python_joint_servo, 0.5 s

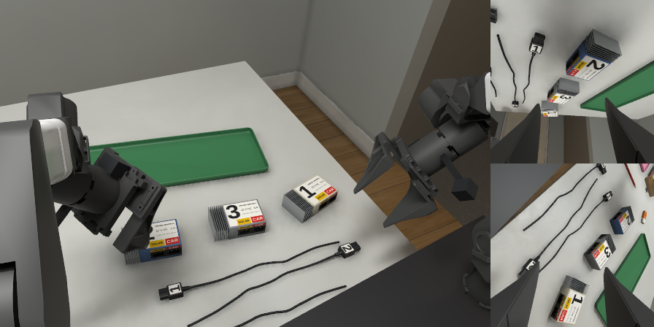R joints -17 -16 146 47 47 33, 239 -215 159, 24 64 -73, 66 44 61, 75. L joints 15 7 118 32 58 -49, 382 150 143, 18 -60 -78, 95 32 -3, 75. Camera -41 231 667, 61 -41 -68, -50 -86 7
right.servo_j([-0.301, -0.288, 2.551, 0.819, 0.818, 0.568])
right.gripper.move(0.075)
left.servo_j([0.260, 0.114, 2.065, 0.566, 1.014, -0.855])
left.gripper.move(0.075)

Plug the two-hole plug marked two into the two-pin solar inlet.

right.servo_j([-0.189, -0.236, 2.514, 0.772, 0.891, 0.186])
left.servo_j([0.226, 0.457, 1.713, 0.855, 0.986, -1.319])
